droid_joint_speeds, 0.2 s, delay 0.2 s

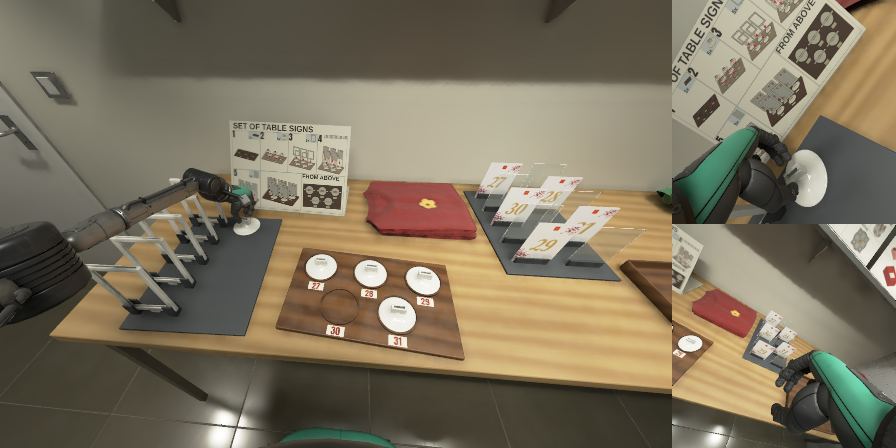R joints 100 121 -50 124 -77 94 -162, 239 -471 454, 1 0 -100, 98 -21 1, 22, tips 15 28 124, 24 65 125, 6 65 125, -10 40 66, -21 39 59. L joints 67 41 -76 53 69 -40 -4, 662 350 58, 4 17 -98, -96 27 1, 30, tips 15 -24 125, 23 -69 126, 6 -69 126, -10 -40 66, -21 -39 59. Torso joints 354. Base. Head 4 41. Camera 98 6 567, 73 6 -68, 8 -100 0

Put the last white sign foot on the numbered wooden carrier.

[0.00, 0.00, 0.00, 0.00, 0.00, 0.00, 0.00, 0.77, 0.000, 0.000, 0.000, 0.000, 0.000, 0.000, 0.000, 0.000, 0.000, 0.000, 0.000, 0.000, 0.000, 0.000, 0.000, -0.01, -0.02, 0.00, -0.02, 0.00, 0.02, -0.01, 0.88, 0.001, -0.021, 0.000, 0.000, 0.025, 0.000, 0.000, 0.023, 0.000, 0.000, 0.000, 0.000, 0.000, 0.000, 0.000, 0.000, 0.000, 0.000, 0.00, 0.00, 0.00]
